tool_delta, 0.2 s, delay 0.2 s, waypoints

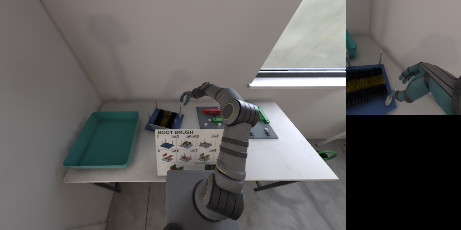R 74 571 597, -37 92 -16, -40 0 92, 29, tips 12 19 105, 20 60 106, 6 60 106. Base. Head 0 50. Camera 749, 0 77 64, 100 0 0

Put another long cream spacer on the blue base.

R438433509510480469501t500500500i501500500m500500500 B500499500 E498499
